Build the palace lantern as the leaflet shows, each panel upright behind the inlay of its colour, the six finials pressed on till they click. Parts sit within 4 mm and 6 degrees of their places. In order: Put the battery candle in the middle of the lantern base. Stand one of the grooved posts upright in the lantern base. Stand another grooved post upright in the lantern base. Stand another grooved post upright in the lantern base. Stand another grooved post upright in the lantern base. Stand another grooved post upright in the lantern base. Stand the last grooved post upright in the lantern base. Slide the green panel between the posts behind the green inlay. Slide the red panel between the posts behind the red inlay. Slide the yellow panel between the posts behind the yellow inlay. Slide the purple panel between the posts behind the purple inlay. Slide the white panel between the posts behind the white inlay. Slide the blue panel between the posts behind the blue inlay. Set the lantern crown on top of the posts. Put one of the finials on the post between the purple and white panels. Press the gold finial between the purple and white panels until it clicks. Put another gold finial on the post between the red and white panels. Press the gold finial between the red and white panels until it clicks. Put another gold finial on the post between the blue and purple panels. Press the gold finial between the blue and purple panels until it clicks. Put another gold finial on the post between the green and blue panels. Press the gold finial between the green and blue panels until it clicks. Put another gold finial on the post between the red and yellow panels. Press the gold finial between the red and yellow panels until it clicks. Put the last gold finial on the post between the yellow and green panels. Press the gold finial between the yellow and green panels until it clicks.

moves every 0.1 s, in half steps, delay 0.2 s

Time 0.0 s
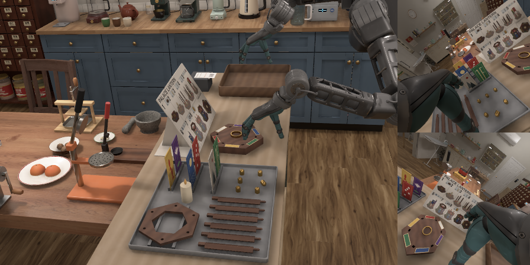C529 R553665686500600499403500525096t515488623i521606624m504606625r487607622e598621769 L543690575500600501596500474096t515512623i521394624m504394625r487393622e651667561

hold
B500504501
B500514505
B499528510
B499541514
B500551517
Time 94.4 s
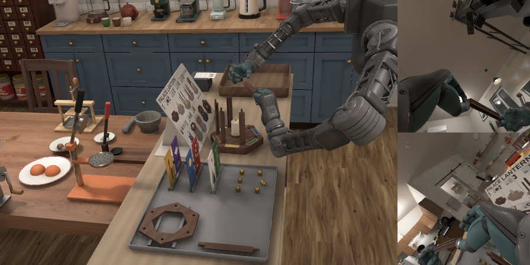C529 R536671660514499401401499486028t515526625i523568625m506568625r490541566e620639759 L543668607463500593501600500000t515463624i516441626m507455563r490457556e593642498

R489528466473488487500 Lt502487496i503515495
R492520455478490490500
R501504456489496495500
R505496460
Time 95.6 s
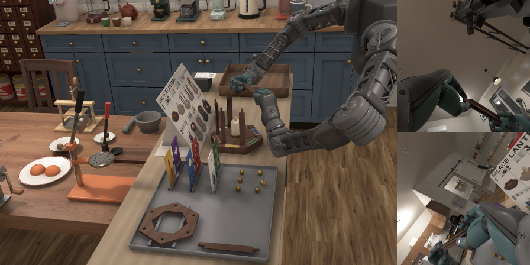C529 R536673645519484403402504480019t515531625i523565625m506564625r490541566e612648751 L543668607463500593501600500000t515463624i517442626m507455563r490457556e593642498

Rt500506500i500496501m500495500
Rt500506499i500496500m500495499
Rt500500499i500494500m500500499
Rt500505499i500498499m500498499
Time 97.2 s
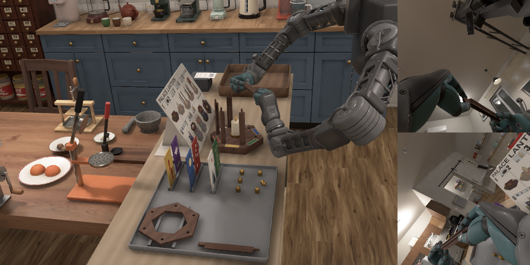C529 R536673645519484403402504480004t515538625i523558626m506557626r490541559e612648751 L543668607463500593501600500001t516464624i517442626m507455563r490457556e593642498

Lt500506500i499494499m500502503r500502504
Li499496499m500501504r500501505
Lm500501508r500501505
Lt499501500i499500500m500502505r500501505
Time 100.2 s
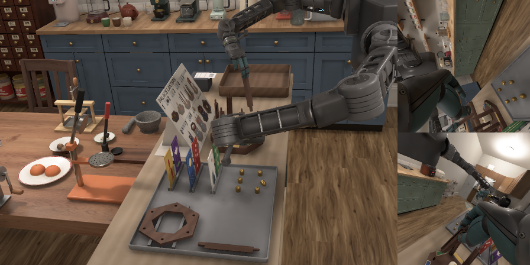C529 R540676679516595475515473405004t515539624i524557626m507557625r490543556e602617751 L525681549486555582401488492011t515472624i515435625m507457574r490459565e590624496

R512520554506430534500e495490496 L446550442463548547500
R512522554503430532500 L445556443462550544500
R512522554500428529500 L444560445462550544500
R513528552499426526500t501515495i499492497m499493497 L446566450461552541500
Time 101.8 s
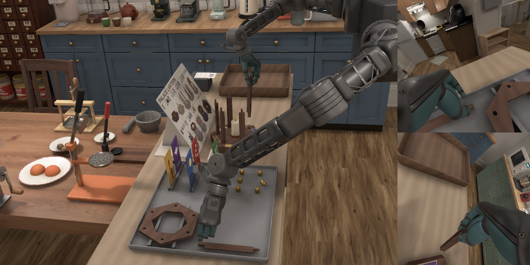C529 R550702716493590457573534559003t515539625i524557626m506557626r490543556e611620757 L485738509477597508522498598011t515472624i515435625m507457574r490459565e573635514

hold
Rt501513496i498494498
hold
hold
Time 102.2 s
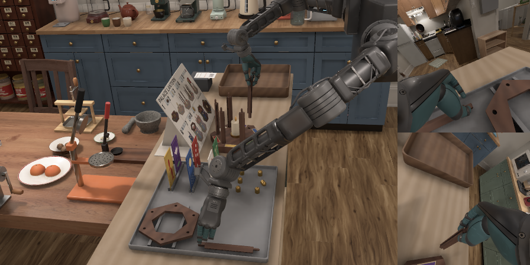C529 R550703716493590457572534561004t515538625i524557625m506557626r490543556e612620757 L485739509476597506523499597011t515472624i515435625m507457574r490459565e573636515

hold
hold
L499502502
hold
hold
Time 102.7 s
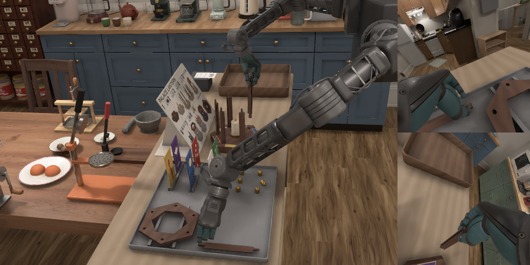C529 R550703716493590457572534561004t515538625i524557626m506557626r490543556e612620757 L485739509476597506523499597011t515472624i515435625m507457574r490459565e573636515

hold
R492502455497500501500 L502512501
R485506414492500503500 L501526503498502499500
R486512425 L500530500
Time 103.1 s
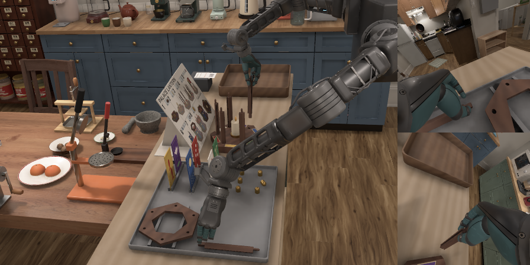C529 R550703716493590457572534561004t515538625i524557626m506557626r490543556e612620757 L485739509476597506523499597011t515472624i515435625m507457574r490459565e572636515

R494516466t501515495i499493497 L502526501
R500516491t501513496i499493498m500495498e490500493 L501520503
R501512498 L500514500t500496500i500504500
R498508499
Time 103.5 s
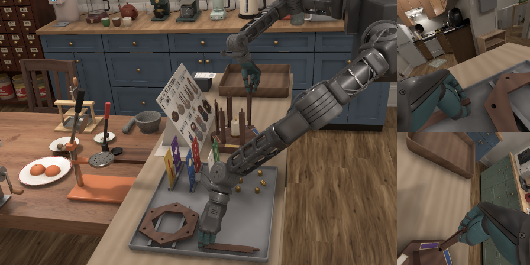C529 R548705702492588454571537559004t515538625i524557625m506557626r490543556e605622753 L485746510476597506524500597011t515472624i515435625m507457574r490459565e571640518

R499510497 Li500504500
R500510496 Lt500497500i500504500
R498506495503500499500 Lt500497500i500504500
R497496483512500497500 Lt500497500i501505500
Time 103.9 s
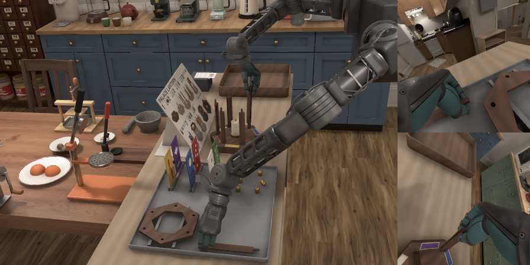C529 R547708702492588454571537559004t515538625i524557626m507557626r490543556e604622752 L485747510476597506524500597006t515469624i515439625m507457574r490459565e571641518

R494488466524500496500t501514495i498493497m499493497 Lt500496500i501505500
R490482447534500494500t501516494i498492497m499492496 Lt500501500i500501500
R488484437539500492500t501517493i498491496 Lt500496499i500504498m500500499r500500499
R486488430544500492500 Lm500500497r500500497
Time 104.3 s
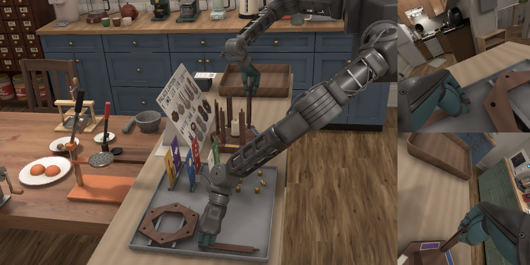C529 R546706698494594465572528563004t515539625i524557626m506557626r490543556e599621748 L485747510476597506524500597003t515467625i516443626m507457574r490459565e571641518

R487494432542500491500t501517494 Lt501494499i501505499
R490502447529500494500i498491497 Lm500500497r500500497
R494506466517500497500t501515495i498492497m500494497 Lm500500497r500500497
R498504486t501513496i499494498m500495498 Lt500495499i500504499r500499498
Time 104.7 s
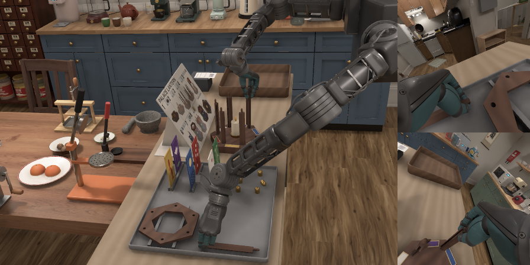C529 R544704684501600494573504568003t515539625i524557625m506557625r490543556e583620730 L485747509476597506524500597002t515467624i516443626m507457571r490459563e571641518

Lm500500498
hold
R500500500
hold
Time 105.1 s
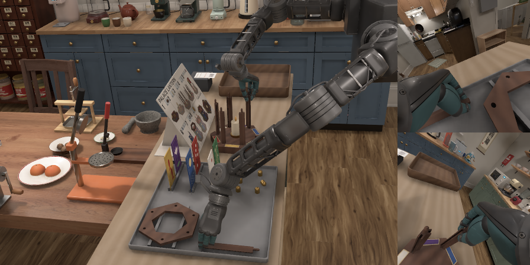C529 R543705682501600499573500568004t515538625i524557625m506557626r490543556e580621723 L485747509476597506524500597001t515466624i516443626m507456568r490458560e571641518

hold
R500510500 L506462501498500490500
R499520502 L512422499496500480500i501506498
R500518500 L517404492494500475500i501505498
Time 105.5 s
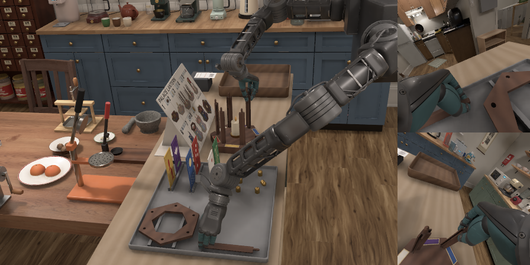C529 R543705682501600499573500568004t515538625i524557625m506557626r490543556e580621723 L486746509477597506524500597002t515466624i516443626m507456568r490458560e571641518

R500512500t500510497i499495498m500496498 L526408492493500472500i501505498e510438474
Rt500503499i500498499m500498499 L538412494493500472500
Rt500499500i500501500m500501500 L546416491495500473500
Rt500497500i500503500m500503500 L556424484496500471500
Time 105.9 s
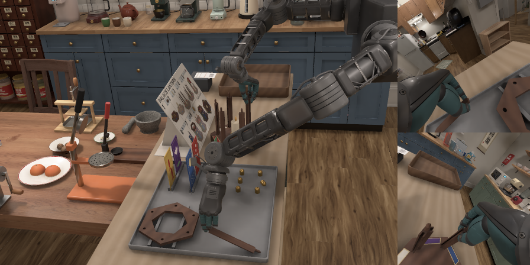C529 R543708682501600499573500568004t515538625i524557625m506557625r490543556e579623723 L491726508495600501524500597002t515467625i516443625m507456568r490458560e573629512

Rt500495500i500505500m500505500 L563430483494500471500
Rt500487499i500512500m500512500r500498504 L569436484493500472500
Rt500490499i499508500m500508500r500497506 L569440484494500475500
Rt500494499i499504500r500497507 L560436484495500482500
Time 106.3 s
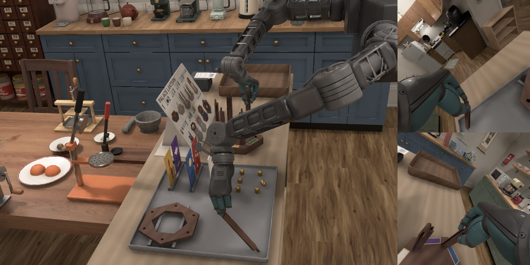C529 R543708682501600499573500568010t515535625i524560625m506560625r490543556e579623723 L502712505512599497525500597002t515467625i516443625m507456568r490458560e579620505

R500496500t500498500m500501500r500499506 L547432489497498488500
R500472500 L530444492t501494498m500500499r500500499
R500450500 L515462496
R500444500i500501500r500500501e504464506 L507480499t501495498i500503499e507496494
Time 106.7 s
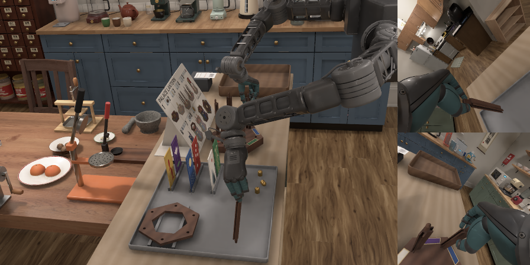C529 R543707682501600499573500568028t515525624i524568625m506568626r490540564e579623723 L516697502525597493524500597001t515467625i516444625m507456568r490458560e588616497

R500452500e502458501 Le503492499
R500466500e501464498 L500498500
R500480500e500474496
R500490500
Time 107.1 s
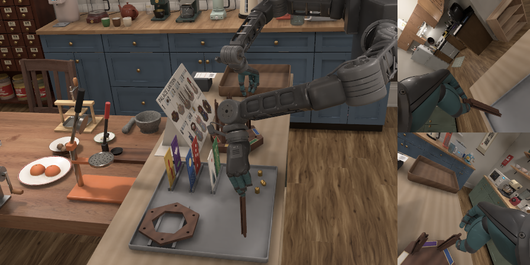C529 R543696682501600499573500568029t515525625i524568625m506569626r490540566e580616724 L518693501526596493524500597001t515466624i516443625m507456567r490458559e591614496

hold
R500500500
hold
hold
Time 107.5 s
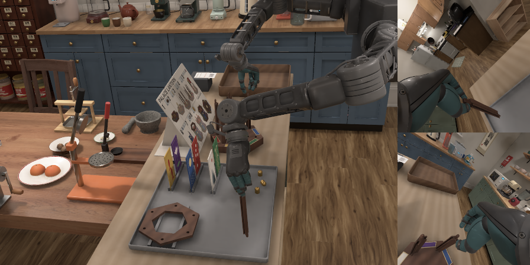C529 R543695682501600499573500569029t515525625i524569625m506569626r490540566e580612724 L518693502526596493524500597001t515466624i516443625m507456567r490458559e590614496

R502480492478478510500 L509508513500468500500t500495499i501506498m500500501r500500501
R504460486453456520500 L516516527498436499500t500494499i501507498m499500500r501500500
R505454485447448524500 L518520537499424497500t500493498i501508498m500499499r500500499
R506462478449448525500 L521518536499422497500t501490497i501509497m500500497r500499498
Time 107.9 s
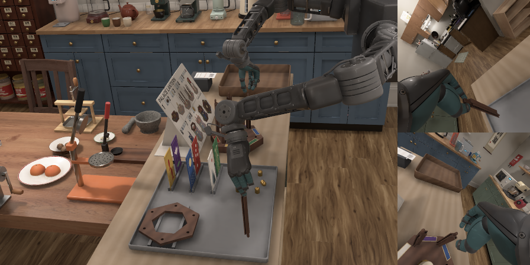C529 R543692680497599487565512575029t515525625i524569625m506569626r490540566e582611726 L519694503526596497508500600001t515466624i516443625m507456568r490458560e589614497

R503472470449446525500 L522514532498420495500t501489497i501510497m500500497r500499497
R503476470451444526500 L522512537501420494500t502488497i502512496m500500497
R501480470453444529500 L522510539503422495500t501486496i502513495m500499498
R501486465454446532500 L522508537503424493500t502485495i503514494
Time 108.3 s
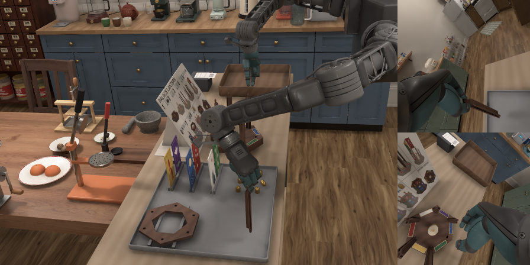C529 R544684673493585448526552582029t515525625i524569625m506569626r490540566e595609744 L523698512526596512451503587001t515466624i516444626m507456565r490457557e580617504

R499490464455448534500 L522506539505424489500
R499490464455450539500e550528534 L521502541508424488500r500499499e501514498
R500492462456454543500 L520500542510424487500e511510490
R499494460457458546500 L522498543514426484500e519512482
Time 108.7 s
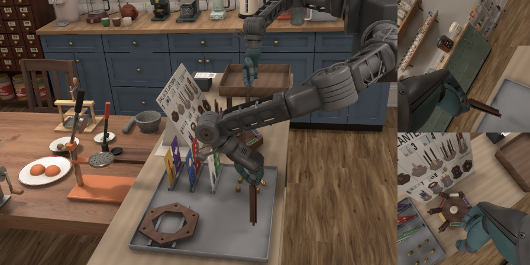C529 R544679665502562422480577561029t515525625i524569625m506569626r490540566e607615754 L528699521520594528411505546001t515465624i517444625m507455563r490457557e577622506

R499496460458464551500 L523494546517426482500e530512474
R497496459460470557500 L522492548520428481500
R500496458461476559500 L520488551523430480500
R499494460463484560500 L519486553526434477500
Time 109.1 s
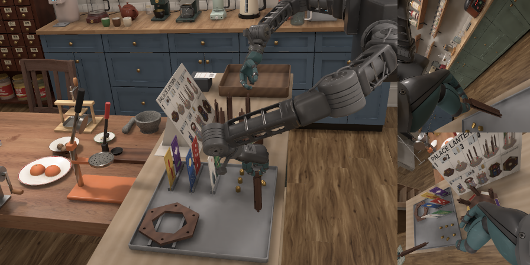C529 R544677657510540409442577528029t515525625i524569625m506569626r490540566e616622759 L532698531512589543401514499001t515465624i517444625m507455563r490456556e581624503

R497496468473494549500 L515486543525448481500
R498500477481502535500 L512488532520464485500
R499498479485502528500 L507488528517472488500
R501498478485502528500 L507490528517472488500t503488496i501512496m500500499
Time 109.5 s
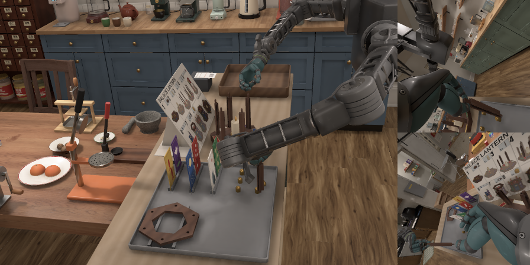C529 R544674648508520402411546502029t515525625i524569625m506569626r490540566e620631760 L536695543501579562417534457001t515465624i517444625m507455563r490456556e590626496

R501498478488504525500e529588489 L508490526517474488500t502494498i499506498
R501498483491506520500e543602485 L508490521516480490500t502493498m500500501r500501501
R499498488493508519500e542592480 L506490520515484492500t501494498
R498498490493510519500e540580477 L503490521513486491500
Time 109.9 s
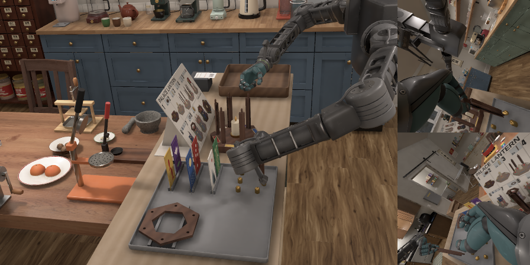C529 R544673643503511401404528500029t515525625i524569625m506569626r490540566e622642759 L537692549495571570430547446001t516466624i516443626m507455563r490456556e596627493

R500498491494510517500e537572473 L504492520514486489500r500500501
R501498489492508516500e534568470 L505492518514486489500
R499496488492508516500 L504490520513486491500
R500496487493510519500 L504482535525480483500
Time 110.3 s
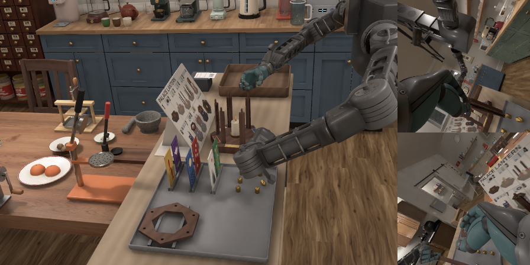C529 R543672641496507400401515505029t515525625i524569625m506569626r490540566e630659754 L538690554492564576441558444002t516466624i516443626m507455564r490457557e598628491

R500496485493512519500 L506468558542470471500
R501498489495510515500 L506458573554470461500t501493498
L499452577559476459500t501491498i501509497
Re507512490 L494450579561484460500t501490497i502511496m500500499r500500499e475524517
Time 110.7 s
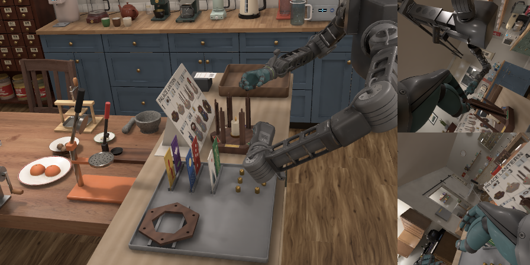C529 R543671638488501401401502512029t515525625i524569625m506569626r490540566e638674745 L539684564487547587462579452002t516466624i516443626m507455564r490457557e601629490

L491450575560492462500t501488497i502512496
L492458560550498468500t501487496i502513495
L492472540534500478500t502486495i502515494
L496484522518500489500t502488496i502513495
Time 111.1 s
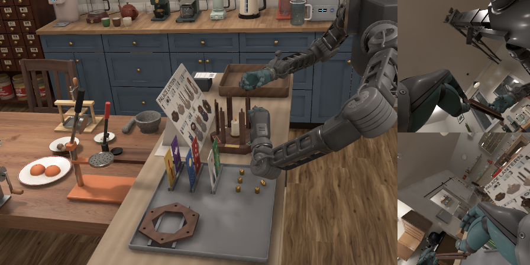C529 R543671638487500401401500513029t515525625i524569625m506569626r490540566e640678742 L537672581487511599493599488001t515465624i516443626m507455563r490457556e597634493

L498492508t501493498i501508498
L499496502503500499500t501494498i501506498
L500498500i501507498m500500501
Lr500500501
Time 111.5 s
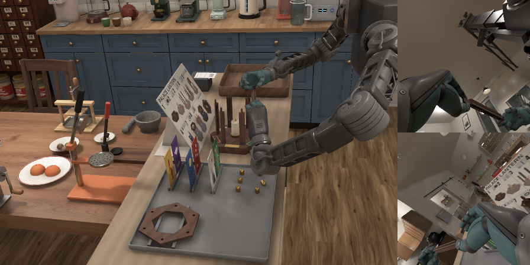C529 R543671638487500401401500513029t515525625i524569625m506569626r490540566e640678742 L537668585487500599500600500001t515465624i516443626m507455563r490457556e594638496

hold
hold
R501522489484500501500
R501540478468500503500
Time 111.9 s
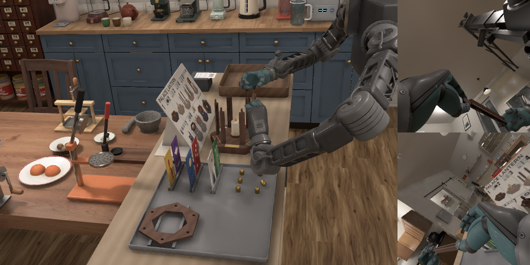C529 R543671638487500401401500513029t515525625i524569625m506569626r490540566e640678742 L537668585487499599501600501001t515465624i516442626m507455564r490457557e594638496

R502538468468500503500
R499522464479500501500
R495506463491500500500
R495496463
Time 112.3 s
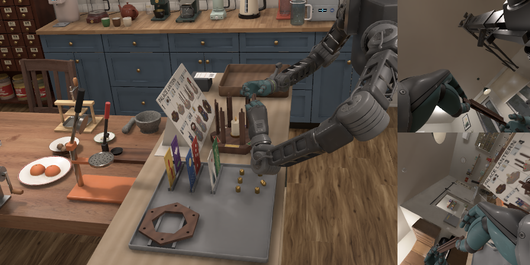C529 R543677633487481403401501513029t515525625i524569625m506569626r490540566e640682737 L537668585487499599501600501001t515465624i516442626m507455564r490457557e594638496

R496494465
R496494470500500500500
R495494478
R497496488t500506500i500496500m500494500
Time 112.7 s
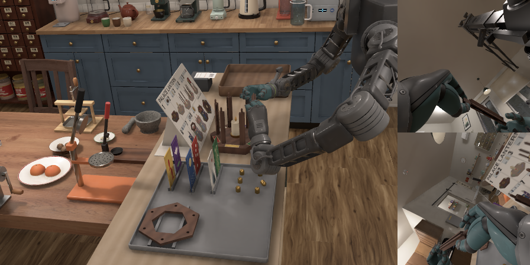C529 R542676625487479403401501513029t515525625i524569625m506569626r490540566e638687729 L537668585487499599501600501001t515465624i516442626m507455564r490457557e594638496

R499498493
R501500498t500505500i500496500m500494500
Rt500505500i500495500m500494500
Rt500505500m500494500 Lt501495499i501508497m500501501
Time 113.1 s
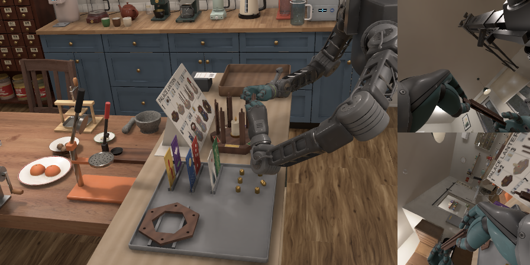C529 R542675622487479403401501513020t515530625i524565625m506563626r490540566e638689726 L537668585487499599501600501001t515465624i516442626m507455564r490457557e594638496

Rt500505500i500495500m500494500
Rt500505500i500495500m500494500
Rt500505500i500495500m500494500
Rt500500499i500495500m500499499
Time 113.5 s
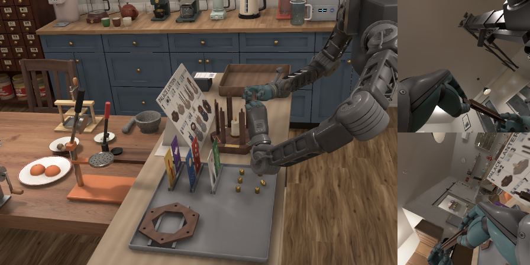C529 R542675622487479403401501513009t515535625i524560625m506557626r490540566e638689726 L537668585487499599501600501001t515466624i516443625m507456565r490457557e594638496

Rt500500499i500495500
Rt500507498i500499499m500495498
Rt501514497i499498499m500493498r500500499
Rt502519494i498495497m499491496r500500497
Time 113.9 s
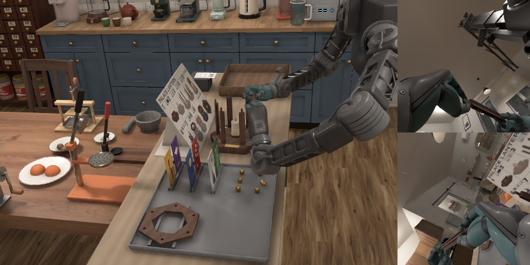C529 R542675622487479403401501513007t515534625i524555626m506556626r490540566e638689726 L537668585487500599501600501001t515466624i516443625m507456565r490457557e594638496

Rt501519493i498493497m499490495
Rt501518494i498492497r500500497
Rt501517494r500500497
hold
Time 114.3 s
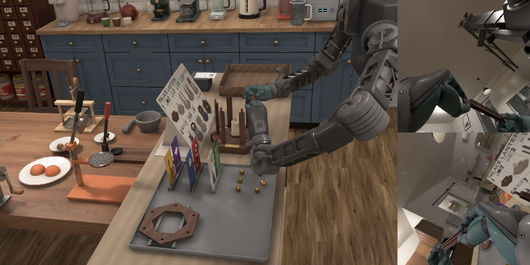C529 R542675622487479403401501513004t516537625i523556625m506555626r490540563e638689726 L537668585487500599501600501002t515466624i516443625m507456565r490457557e594638496

Rr500500497
hold
Rr500501497 Lt502495499i501505499
Lt500498500i500502500
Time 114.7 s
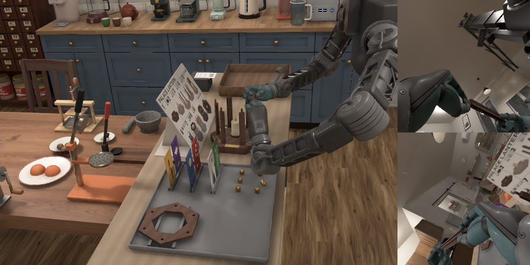C529 R542675622487479403401501513004t516537625i523556625m507555626r490540559e638689726 L537668585487499599501600501001t515466624i516443625m507456565r490457557e594638496

Lt500501500i500499500
Rr500501499 Lt500504500i500497499
Lt500506500i500495499
Lt500506500i499493500m500501503r500502504
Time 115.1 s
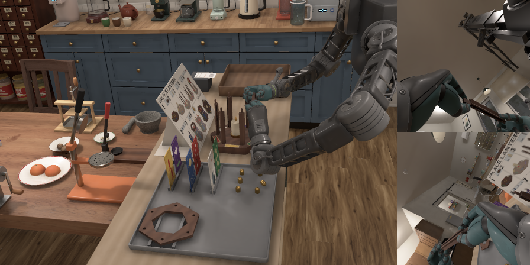C529 R542676623487479403401501513004t516537625i523556625m507555626r490541557e638689726 L537668585487499599501600501003t515467624i516442626m507456565r490457557e594638496

Rr500501499 Lt500503500i499495500m500502504r500501505
Lt500499500m500500507r500501506
Lr500501505
Lt500499500m499499504
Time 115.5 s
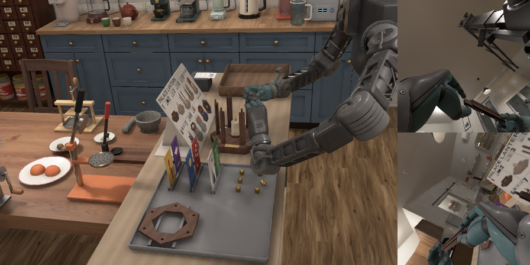C529 R542676622487479403401501513004t516537625i523556625m507555626r490543556e638689726 L537668585487499599501600501011t515473624i515435625m507457568r490459561e594638496

L501500498
Lm500500502r500500501
hold
L498500499m500500501
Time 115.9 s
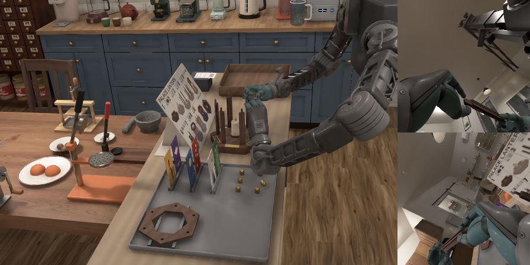C529 R542675622487479403401501513004t516537625i523556625m507555626r490543556e638689726 L537668585487499599501600501011t515471624i515435625m506457573r490460565e594638496

hold
L500500500
hold
R501500503 L500500496
R506504516500498496500 L495494469499498497500
R515508534500494487500t500517494i499492497m499490496 L489486442494496495500t500503500i500497500
R533510548499488469500 L482484443482486483500
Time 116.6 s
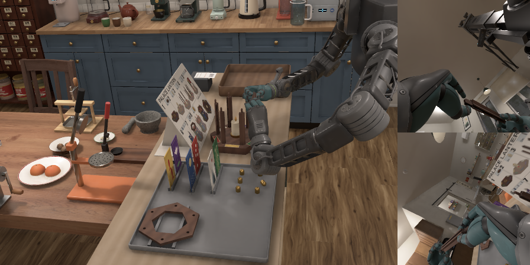C529 R542676623487479403401501513004t516537625i523556625m507555626r490543556e638689726 L537668584487499599501600501011t515471624i515435625m506457574r490460566e594638496

R545512559499484451500 L478486461471476471500
R549516560503482442500 L474492481464468463500
R549516556507482437500 L465496495459464459500
R543518555512486433500 L454500503458464458500
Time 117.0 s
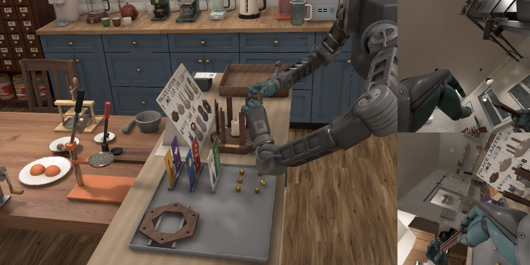C529 R547677631490480403402518507004t516537625i524556625m507555627r490543556e641679741 L533666574481510598510599492014t515474624i515432625m506457574r490460566e604631489

R541520554516488428500e487386565 L450504508458464458500
R537518548519494427500e492408545 L446510512458464458500
R531516543524500430500 L440516514458464458500
R526516534524504438500 L447518515463468465500
